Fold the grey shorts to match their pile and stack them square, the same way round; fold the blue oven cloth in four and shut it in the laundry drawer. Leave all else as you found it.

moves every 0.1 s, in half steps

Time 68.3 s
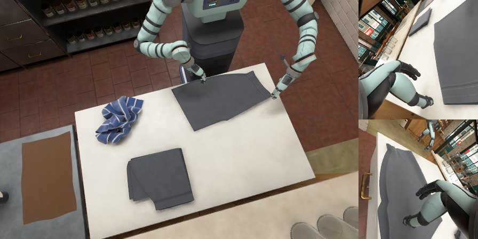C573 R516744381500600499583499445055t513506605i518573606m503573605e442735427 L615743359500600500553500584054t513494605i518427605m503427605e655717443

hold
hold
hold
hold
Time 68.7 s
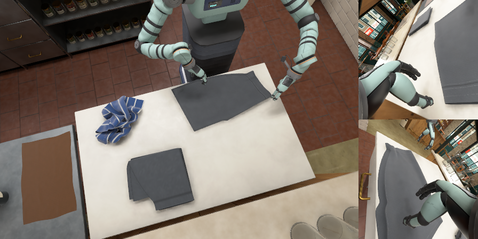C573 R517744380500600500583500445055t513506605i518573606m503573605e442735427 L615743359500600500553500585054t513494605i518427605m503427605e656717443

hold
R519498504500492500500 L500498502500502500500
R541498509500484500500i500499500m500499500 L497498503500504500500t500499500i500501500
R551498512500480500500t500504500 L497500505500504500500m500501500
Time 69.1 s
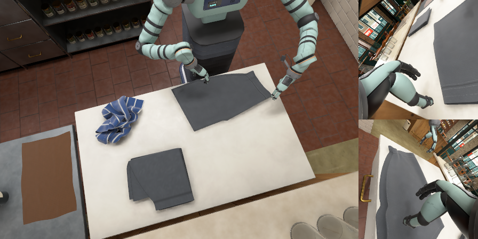C573 R521744381500600500586500450055t513506605i518573606m503573605e445735424 L615743359500600500555500584054t513494605i518427605m503427605e655717443

R557498513500478500500t500501500e541508466 L497500505500506500500
R562498514500474500500t500503500m500499500e549508466 L496500507500508500500
R567498513500472500500t500499500i500499500e551506464 L494500507500508500500
R569500512500472498500e555504465 L494502507500510500500t500495500i500503500m500502500
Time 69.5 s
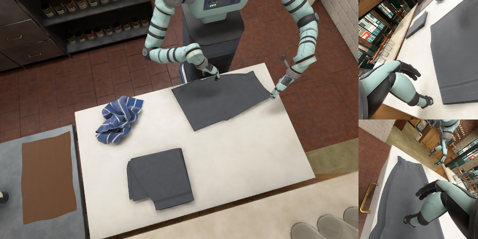C573 R535745384500600500594500467052t513508605i518572606m503572605e455736416 L614744360500600500559500581053t513493605i518428605m503428605e655717444

R571502512500470498500t500499500m500499500e559504466 L495506505500512500500t500501500i501500500m500501500
R575502511500470500500e565502468 L495508505500512500500t500496500i500503500m500502500
R576502509500470500500t500501500i500499500e568500470 L493508505500514500500t500501500i500499500m500501500
R576504509500468498500t500504500i500498500m500499500 L493510505500514500500i499500500
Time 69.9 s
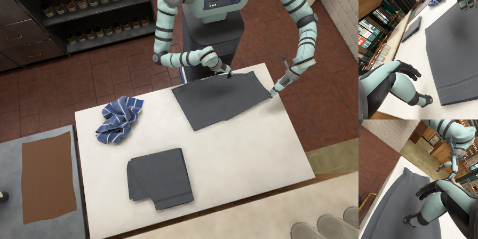C573 R551746386499600500599501490052t513507605i517572606m504571606e469736409 L613746361500600500567500575049t513491605i518430605m503429605e655718443

R576506509498468498500t500501500i500499500 L493510505500516500500i500499500
R574508507498470498500 L493512505500516500500
R570508506500470498500e569492485 L491514502500516500500
R567508505500472500500e570492489 L493516503500516500500
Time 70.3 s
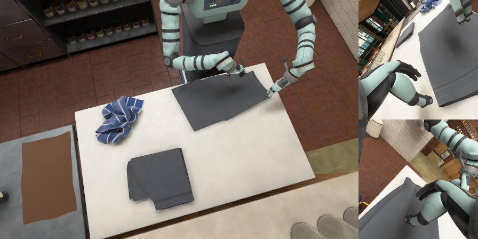C573 R566748387500600500599500511049t513509605i517570606m504571606e484734404 L612749361500600500574500567050t513492605i518429605m503429605e653719443

R565510504498472500500e564488488 L493516503498516500500
R561516502498474498500e552476481 L494518501498516500500
R557522501500478498500e539468474 L494520501500516500500
R549532499500480498500e534466475 L494526501500516500500
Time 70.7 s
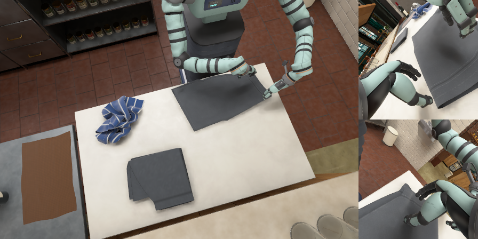C573 R583753387499600500594501533049t513509605i517570606m504571606e496729400 L611755361500600500583500556050t513492605i518429605m503429605e651721441

R542542497498482498500e533472481 L492532500500514500500
R536540496498484498500e538484496 L494532501500512498500
R530536495500486498500e539494507 L495528503500512498500
R517520498 L495514503
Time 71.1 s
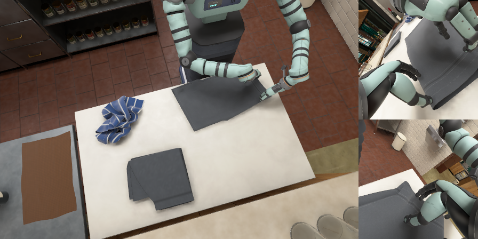C573 R591762386499600501589500546049t513509605i517570606m504571606e504725398 L610762361500600500588500547050t513492605i518429605m503429605e648723440

R504504501
hold
R496496501498500500500 L498496502
hold
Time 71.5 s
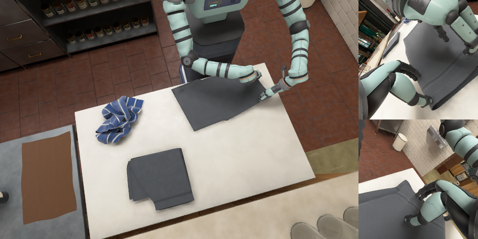C573 R592763386500600500589500546049t513509605i517570606m504571606e505725398 L610763361500600500589500547050t513492605i518429605m503429605e647723440

hold
L498496500
hold
R496496501
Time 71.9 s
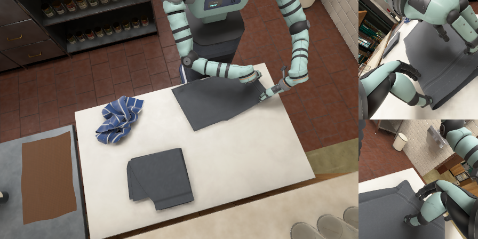C573 R592763386500600500589500546049t513509605i517570606m504571606e505725398 L610763361500600500588500547050t513492605i518429605m503429605e647723440

hold
hold
R498498502 L498496502
R498500502 L498498502
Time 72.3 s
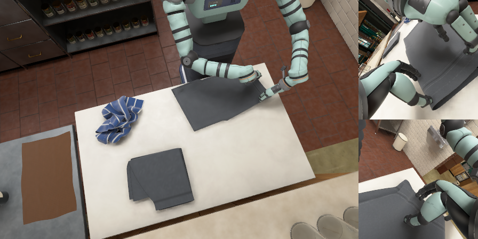C573 R592763386500600500589500546049t513509605i517570606m504571606e505725398 L610763361500600500588500547050t513492605i518429605m503429605e647723440

R497502503 L495500505
R496504507 L492504508
R498506510 L492506508
R498508510 L492508508
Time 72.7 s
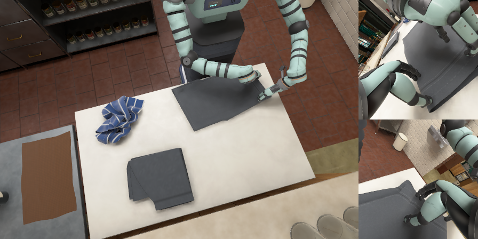C573 R592765387500600500589500546049t513509605i517570606m504571606e505726399 L609765362500600500588500547050t513492605i518429605m503430605e647724441

R496508509 L491508510
R496508509 L492506508500502502500
R496506507 L494504507
R497502505 L496502507
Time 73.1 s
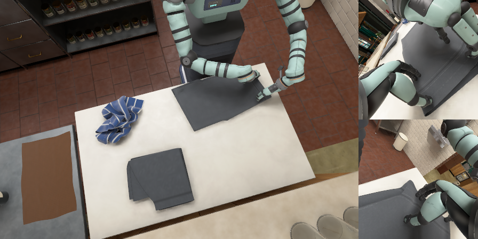C573 R592767388500600500589500546049t513509605i517570606m504571606e504728400 L608767363499600500589501546050t513492605i518429605m503430605e647725442

R497500503
L498498502
hold
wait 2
R497498503 L498498502
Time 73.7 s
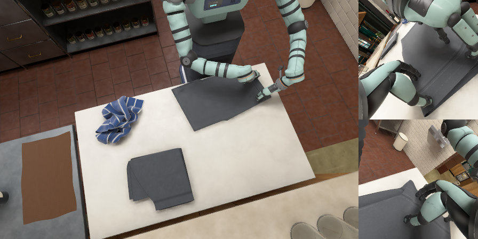C573 R592767389500600500589500546049t513509605i517570606m503571606e504728400 L608767363499600500589501546050t513492605i518429605m503430605e647726442

R497500503 L498502502
R498502502 L498504502
R498504502 L498504502
R498504502 L498504502
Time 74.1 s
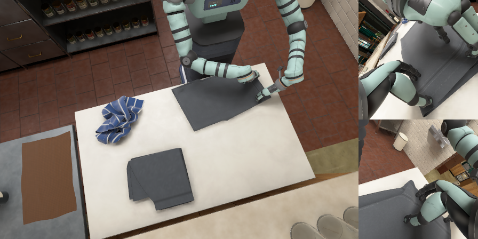C573 R592768389500600500589500546049t513509605i517570606m503570605e504728401 L608768363499600500589501546050t513492605i518429605m503430605e646726442

L498504502
R498502502 L500506502m500499500
R498504502 Li500501500m500500501
Rt500501500m500499500 Lt500499500
Rt500510499i500494499m500496499 Lt500489499i500507500m500504500
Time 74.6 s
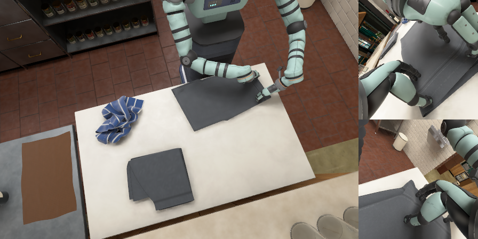C573 R592768389500600500589500546049t513508605i517570606m503570605e504728401 L608768363499600500589501546050t513492605i518430605m503430605e646726442

Rt501519497i500488498m500494499 Lt501480497i500513499m500507499
R498504500t501523496i500485498m501491499 Lt501476496i500516498m500509499
Rt502523494i500483497m501490499 L500504502t502475493i500519496m500511498
Rt501512497i500488498m500492499 Lt501487497i500514497m500509499
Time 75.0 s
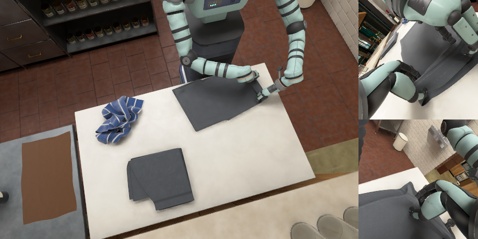C573 R592768389500600500589500546017t514530601i517558604m504561603e504728401 L607769363499600500589501546018t514471602i518442604m503439604e646727442

Rt500503499i500493499m500495500 Lt500496500i500508499
R498502502t499497502i500498501m500497501 Lt499502502i500503500m500504501
Rt499495502i500500501 L502504502t499504502i500502501m500503501
R498504502t499494502i500501501m500499501
Rt500496502m500499501 Lt499503501i500501500
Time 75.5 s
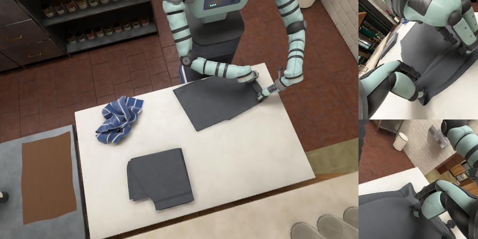C573 R592768389500600500589500546012t513530602i517553604m504556604e504728401 L607769363499600500589501546015t514471603i518445605m503443605e646727442

R498504500t500496502i500502501 Lt499503501
Rt500497501m500500501 Lt499503501m500502500
Rt500495501i500504501m500502501 Lt499505501i500498501m500500501
Rt500493501i501506501m500503501 Lt499506501i500496501m500498501
R498504500t500493501m500504501 Lt499506500i500496500m500498500
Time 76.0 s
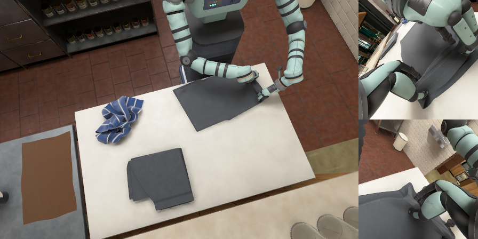C573 R592768389500600500589500546018t513524604i517554604m504556604e504728401 L607768363499600499589501546020t513476604i518444605m503442605e646726442

Rt500494500i501507501 Lt499506500i500495500m500498500
Rt500498500i500505501 L502504500t499502500i500498500m500499500
Rt500503500i500502501m500501501 Lt500498500i500500501
Rt501509499i500497500m500499500 Lt500489498i500505499m500503499
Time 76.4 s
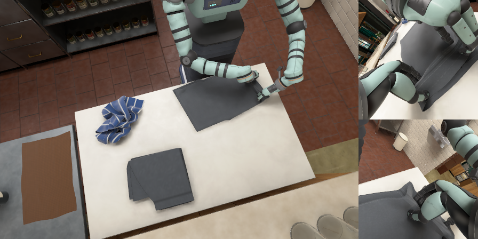C573 R592768389500600500589500546023t513521604i518556604m504558604e504728401 L607769364499600500589501546025t513480604i518443605m503441605e646726442

Rt501515497i500493499m500497500 L500504502t501481495i500510497m500506498
Rt501517495i500491498m500496499 Lt502479493i499513496m500507498
R498502502t502521491i499487495m500493498 Lt502477490i499516495m500509498
Rt502515494i499489496m500494499 L502504500t502480491i499516495m500508498
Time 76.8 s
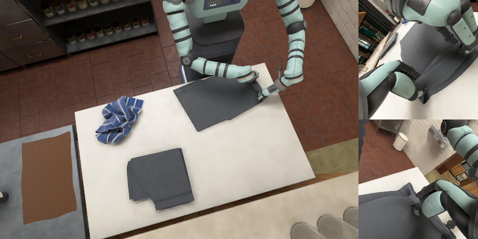C573 R592768389500600500589500546005t513535601i517551604m504554603e504728401 L607769364499600500589501546008t514468602i517448604m503445603e646727442

R496504501t501510496i500491497 Li500514495
Rt501507498i500493498m500497500 Lt501483493
R498504500t501505499i500494499 L500506500t501486495i499511497m501505499
Rt500502500i500496499m500499500 Lt500490497i499508498m501504500
Rt501508497i500492498m500496499 L500504502t501484494i499512496m500506499
